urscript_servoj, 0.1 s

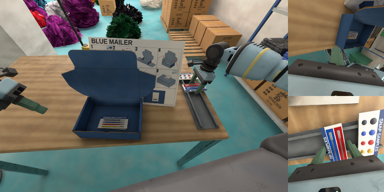R joints 108 56 -84 79 92 -81 -61, 573 -394 27, 0 14 -99, 99 -12 -1, 67. L joints 100 60 -61 94 113 -91 20, 499 285 140, -15 -54 -83, -21 -80 56, 0. Torso joints 357. Base. Head -13 50. Camera 206 -17 473, 63 -15 -77, -23 -97 0
servoj([1.8863, 0.9810, -1.4621, 1.3739, 1.5974, -1.4169, -1.0717]) # right
rq_move(100) # right
servoj([1.7508, 1.0465, -1.0683, 1.6478, 1.9752, -1.5920, 0.3454]) # left
rq_move(255) # left
set_torso([0.357])
set_base([0.000, 0.000, 0.0000])
set_head([-0.2284, 0.8721])

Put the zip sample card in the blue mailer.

rq_move(141) # right
set_head([-0.2308, 0.8715])
